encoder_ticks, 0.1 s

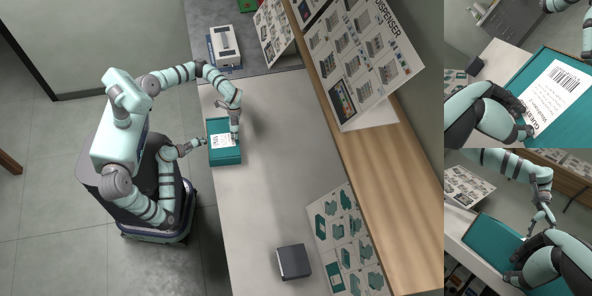R joints 39 15 -77 125 -10 -87 101, 334 128 33, 42 49 -77, 74 30 60, 13, tips 13 26 105, 18 52 105, 4 52 105. L joints 56 59 -34 110 115 -88 3, 485 161 88, -2 5 -100, -24 97 5, 20, tips 13 -23 105, 18 -56 105, 3 -56 105. Torso joints 181. Base. Camera 618 -709 1526, -11 48 -87, 99 14 -4
2497,2223,1168,3474,1936,1061,3196,13,13,26,105,18,52,105,4,52,105,2687,2720,1660,3296,3351,1041,2079,20,13,-23,105,18,-56,105,3,-56,105,181,0,0,2048

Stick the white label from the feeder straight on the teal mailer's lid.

2512,2224,1187,3454,1950,1084,3192,14,13,26,105,18,52,105,4,52,105,2687,2719,1660,3295,3350,1042,2078,20,13,-23,105,18,-56,105,3,-55,105,181,0,0,2048
